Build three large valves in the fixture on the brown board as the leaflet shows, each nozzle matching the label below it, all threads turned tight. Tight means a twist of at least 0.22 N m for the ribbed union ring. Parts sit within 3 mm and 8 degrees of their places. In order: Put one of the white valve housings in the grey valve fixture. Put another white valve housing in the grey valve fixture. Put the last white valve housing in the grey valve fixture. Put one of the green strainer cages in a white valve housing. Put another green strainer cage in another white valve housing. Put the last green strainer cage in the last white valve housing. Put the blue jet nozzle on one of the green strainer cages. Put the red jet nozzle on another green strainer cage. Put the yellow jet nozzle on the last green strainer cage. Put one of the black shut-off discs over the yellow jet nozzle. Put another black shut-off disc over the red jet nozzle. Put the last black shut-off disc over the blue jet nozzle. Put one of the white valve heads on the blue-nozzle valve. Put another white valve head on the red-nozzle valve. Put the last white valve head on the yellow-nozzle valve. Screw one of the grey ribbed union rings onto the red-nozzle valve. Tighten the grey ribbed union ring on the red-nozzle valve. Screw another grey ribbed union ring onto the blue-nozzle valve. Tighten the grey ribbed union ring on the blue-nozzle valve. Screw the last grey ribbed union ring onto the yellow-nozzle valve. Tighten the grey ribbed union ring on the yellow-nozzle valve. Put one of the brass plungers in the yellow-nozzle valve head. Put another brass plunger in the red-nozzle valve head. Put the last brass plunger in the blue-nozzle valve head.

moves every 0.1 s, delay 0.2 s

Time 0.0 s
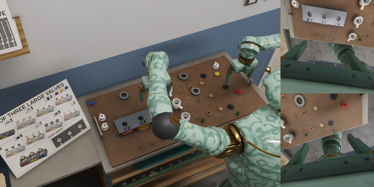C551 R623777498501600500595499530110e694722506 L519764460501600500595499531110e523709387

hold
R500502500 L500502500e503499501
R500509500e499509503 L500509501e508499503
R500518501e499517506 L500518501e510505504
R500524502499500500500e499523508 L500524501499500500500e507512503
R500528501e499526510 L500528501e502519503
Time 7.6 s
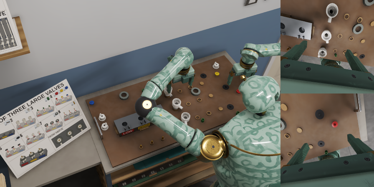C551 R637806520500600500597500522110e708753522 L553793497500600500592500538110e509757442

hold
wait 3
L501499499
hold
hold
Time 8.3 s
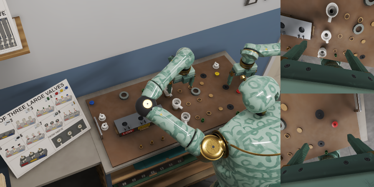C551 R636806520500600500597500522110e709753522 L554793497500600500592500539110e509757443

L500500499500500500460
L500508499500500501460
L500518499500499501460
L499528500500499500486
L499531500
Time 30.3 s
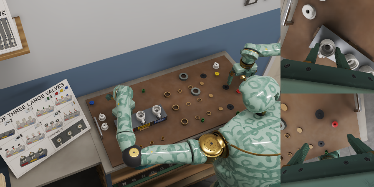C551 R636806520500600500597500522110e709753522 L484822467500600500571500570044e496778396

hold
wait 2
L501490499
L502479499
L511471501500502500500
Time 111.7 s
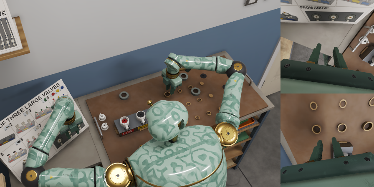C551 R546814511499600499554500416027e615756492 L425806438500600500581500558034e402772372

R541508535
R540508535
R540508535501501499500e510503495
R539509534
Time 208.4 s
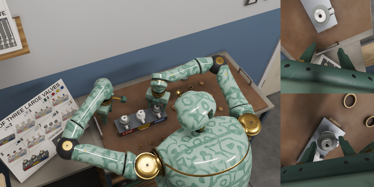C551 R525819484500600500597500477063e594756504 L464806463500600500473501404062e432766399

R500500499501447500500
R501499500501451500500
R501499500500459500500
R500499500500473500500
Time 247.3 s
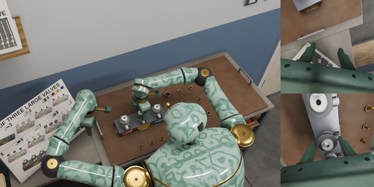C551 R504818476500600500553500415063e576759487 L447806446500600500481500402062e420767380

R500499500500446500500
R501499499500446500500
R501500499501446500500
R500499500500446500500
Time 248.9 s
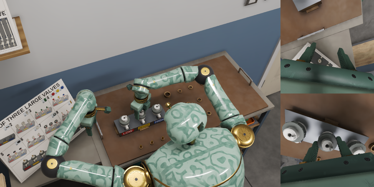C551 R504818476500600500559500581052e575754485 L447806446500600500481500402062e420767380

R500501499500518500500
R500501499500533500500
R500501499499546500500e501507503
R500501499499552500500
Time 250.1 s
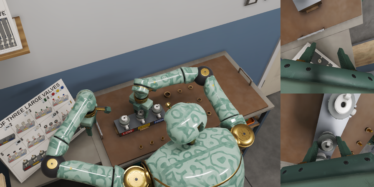C551 R504819476500600500581500441052e575758487 L447806446500600500481500402062e420767380

R500500499500553500500
R500500499499553500500
R500500499499553501500
R500500499499553501500
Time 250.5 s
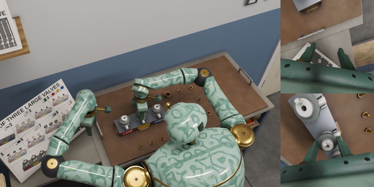C551 R504819476501600500514500401052e575761488 L447806446500600500481500402062e420767380

R500500499499553500500
R500500499499553500500
R499500499500553500500e499511502
R499500499500553500500
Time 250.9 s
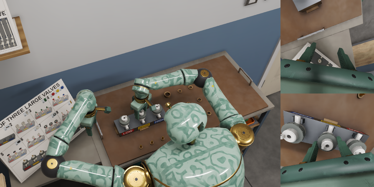C551 R505819476500600500431500428052e575764488 L447806446500600500481500402062e420767380

R500499500499553501500
R500499500499553501500
R500499499500553500500
R499500499500553500500
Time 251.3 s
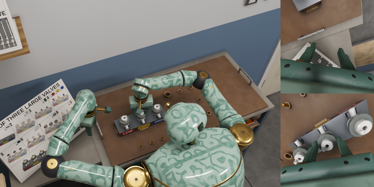C551 R505819476501600500400501499052e575768489 L447806446500600500481500402062e420767380

R500500499500553500500
R500500500499553501500
R500499500499553501500e499515501
R500499500500553500500
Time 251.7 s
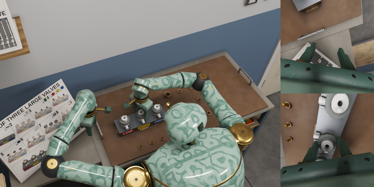C551 R505819476501600500430500571052e575772490 L447806446500600500481500402062e420767380

R499499500500551500500
R499500500500539500500
R500501500500525500500
R500500500500512500500
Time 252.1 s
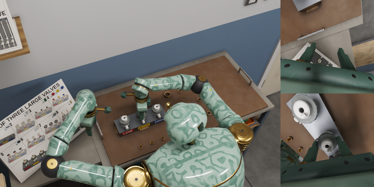C551 R504819476500600500501500600052e574777490 L447806446500600500482500402062e420767380

hold
hold
R500500499501500501511
hold
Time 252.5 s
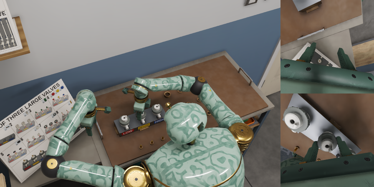C551 R504819476501600499524501597052e573779490 L447806446500600500481500402062e420767380

hold
R501499500
R501499500500498500500
R501499500500487500500
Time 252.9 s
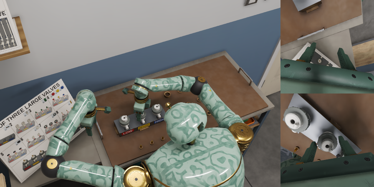C551 R504819476500600500524500597063e574779490 L447806446500600500481500402062e420767380

R500500499500473500500
R500499499500460500500
R500499499501452500500
R501499500501450500500
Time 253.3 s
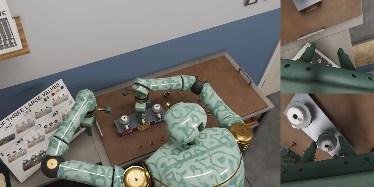C551 R504819476500600500504500600063e574777490 L447806446500600500481500402062e420767380

R501499499500450500500
R500499499500449500500
R500500500500449500500
R500500500500449500500e502495500
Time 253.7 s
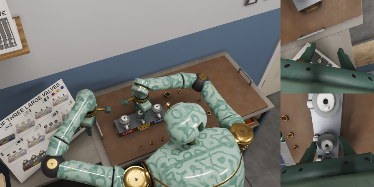C551 R504819476500600500436500577063e575772490 L447806446500600500481500402062e420767380

R500499499500449501500
R500499499501449501500
R501499500501450500500
R501499500501449500500
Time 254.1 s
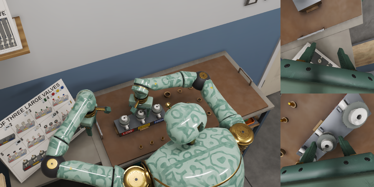C551 R504819476500600499400500510063e575769489 L447806446500600500481500402062e420767380

R500499499500449500500
R500500499500448500500
R500499500500449501500
R501499499500450501500
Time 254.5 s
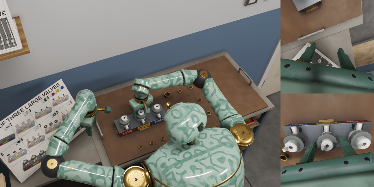C551 R504819476500600500422500438063e575764489 L447806446500600500481500402062e420767380

R501499500500449500500
R500500500501448500500
R500499499501449500500
R501499499500449500500
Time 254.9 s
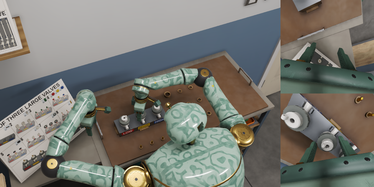C551 R505819476500600500488500401063e575761488 L447806446500600500481500402062e420767380

R500499499500450500500
R500500500500450500500
R500500500500449500500
R501499499500449500500
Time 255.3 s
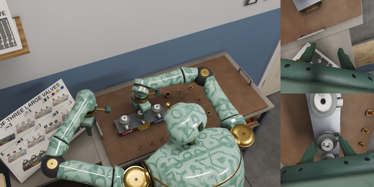C551 R504819476500600500560500420063e575758487 L447806446500600500481500402062e420767380

R501499499500449501500
R500499500500449501500
R500499500500449500500
R500500500501449500500
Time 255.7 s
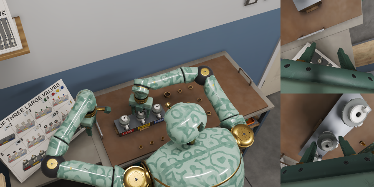C551 R504819476500600500599500484063e575756486 L447806446500600500481500402062e420767380

R501500499501450500500
R501499499500457500500
R500499500500466500500
R500499500500481500500
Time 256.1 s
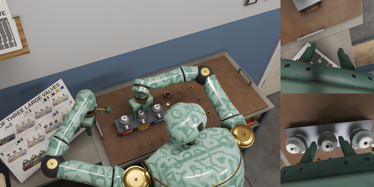C551 R504819476500600500582500557063e575755486 L447806446500600500481500402062e420767380

R500499499500494500500
hold
R501500500500500500460
R501500500500500500460
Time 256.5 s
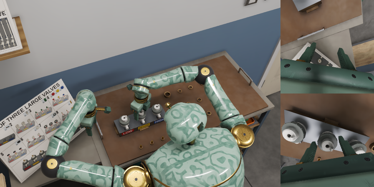C551 R504819476500600500559500580063e575754485 L447806446500600500481500402062e420767380

R500500500500500500460
R500500499500500500490
R501500499501502500490
R501500499500509500490e501504502
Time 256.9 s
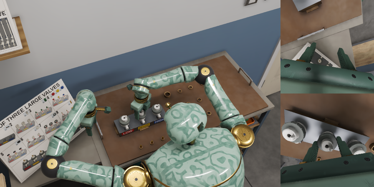C551 R504819476500600499559501581052e575754485 L447806446500600500481500402062e420767380

R500501500500518500500
R500501500500532500500
R500501500500546500500
R500501500499552500500
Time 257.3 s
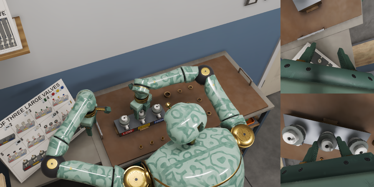C551 R504819476500600500570500572052e575755486 L447806446500600500481500402062e420767380

R500501500499553500500
R500500499500554499500
R500500499499554499500
R500500499499554500500
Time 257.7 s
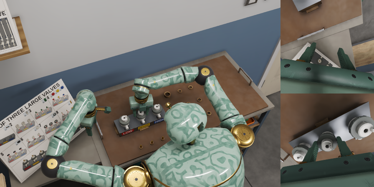C551 R504819476500600500599500517052e576756486 L447806446500600500481500402062e420767380

R501500499500553501500
R500500499500553500500e501509503
R500500499499553500500
R500500499499553500500
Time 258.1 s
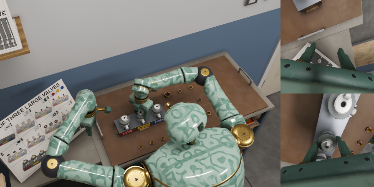C551 R504819476500600500574500432052e576758487 L447806446500600500481500402062e420767380

R500500499499553500500
R500500499499553500500
R500500499499553500500
R500500499499553501500
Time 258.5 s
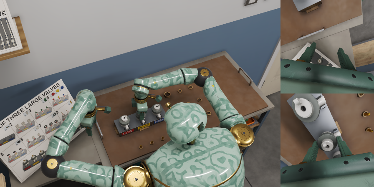C551 R504819476500600500513500401052e575761488 L447806446500600500481500402062e420767380

R500500499500552501500
R500500499500553500500
R499500499499553500500
R499500499499553501500e501512503
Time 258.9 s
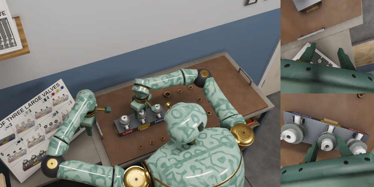C551 R505819476500600500430500428052e575764488 L447806446500600500481500402062e420767380

R499500499500553501500
R499499499499553501500
R499499499499553501500
R499499499500553501500
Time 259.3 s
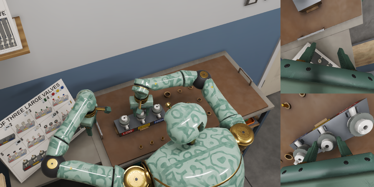C551 R505819476501600500400501500052e575767489 L447806446500600500481500402062e420767380

R499499499500553501500
R499500500500553501500e499515501
R499500500499553501500
R499500500499552501500
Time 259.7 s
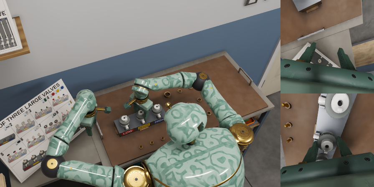C551 R505819476501600500431500572052e575771490 L447806446500600500481500402062e420767380

R500499500500550500500
R500500500500539500500
R500500500500525500500
R500500500500513500500
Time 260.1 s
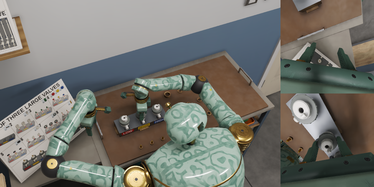C551 R505819476500600499502501600052e574777490 L447806446500600500482500402062e420767380

hold
hold
R500499500501500501511
hold
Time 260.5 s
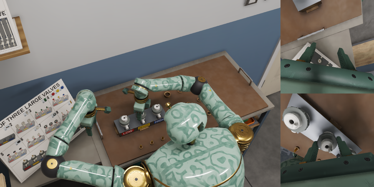C551 R505819476501600499525501597052e574778490 L447806446500600500481500402062e420767380

hold
hold
R500500500500497500500
R500500500500486500500
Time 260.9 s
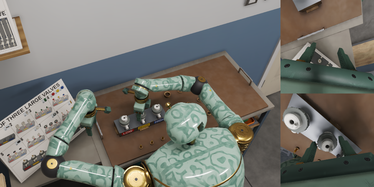C551 R504819476500600500526500597063e574779490 L447806446500600500481500402062e420767380

R500499499500473500500
R501499499500461500500
R501500499501453500500
R500499500501449500500
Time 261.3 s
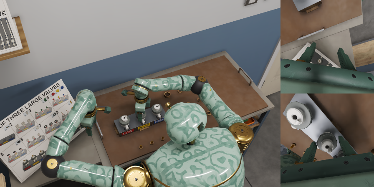C551 R504819476500600500505500600063e574777490 L447806446500600500481500402062e420767380

R500499500500448500500
R500499499500449500500
R501500499500449501500
R501499499500449501500
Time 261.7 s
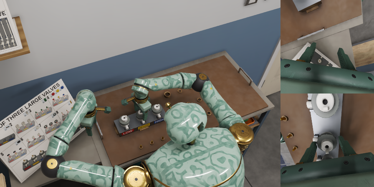C551 R504819476500600500436500577063e575772490 L447806446500600500481500402062e420767380

R501499500501449500500e499494499
R500499500501449500500
R500500499500448500500
R500499499500449500500
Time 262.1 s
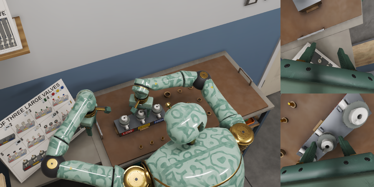C551 R505819476500600500401500511063e575768489 L447806446500600500481500402062e420767380

R500499500501449501500
R500499500500449501500
R501499500500448500500
R501500499501449500500
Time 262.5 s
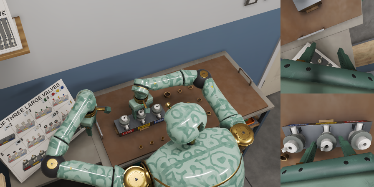C551 R504819476500600500422500438063e575765489 L447806446500600500481500402062e420767380

R500500499501449500500
R500499499500449500500
R500499499500449500500
R500499500500449501500
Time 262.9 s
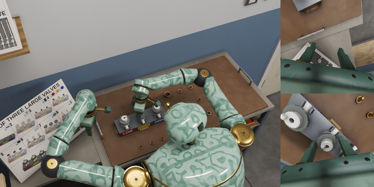C551 R504820476500600500478500402063e575761488 L447806446500600500481500402062e420767380

R501499500500448500500
R501499500500449500500
R500499499500449500500
R500500499500449500500
